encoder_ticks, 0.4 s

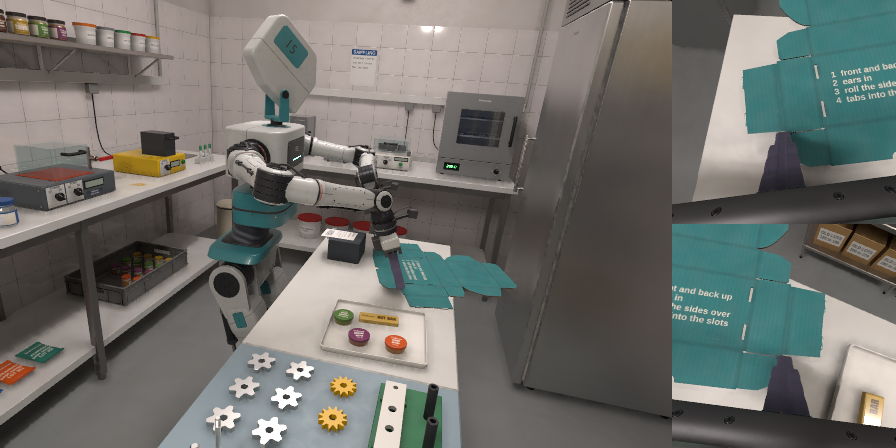R joints 93 58 -103 98 -102 63 32, 558 -309 36, 34 4 -94, 20 -98 3, 0. L joints 82 15 -90 100 -118 93 96, 486 34 37, 33 10 -94, 21 -98 -3, 0. Torso joints 385. Base. Camera 534 -1377 566, -15 93 -33, 98 19 7
3103,2706,881,3165,883,2769,2416,0,2982,2224,1022,3182,709,3105,3141,0,385,0,0,2048

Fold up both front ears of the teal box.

3098,2704,861,3165,873,2746,2426,0,2970,2223,1012,3177,694,3091,3144,0,385,0,0,2048
